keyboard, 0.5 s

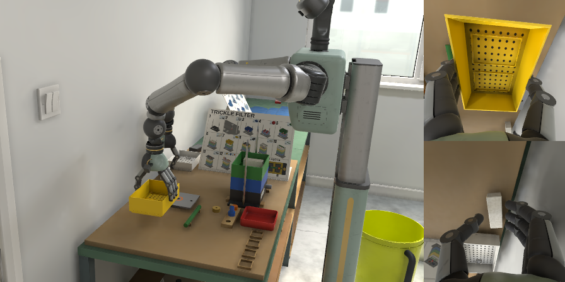R -179 663 1783, 0 100 1, -100 0 7, 40, tips 0 -29 145, 23 28 147, 0 28 147, -23 28 147. L -174 616 1383, 1 100 -1, -97 1 25, 114, tips 0 65 146, 23 -66 148, 0 -66 148, -23 -66 147. Base. Camera 739, 1 29 96, 100 -4 0

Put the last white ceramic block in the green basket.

R> d2 w2 x1 L> d1 w2 x15
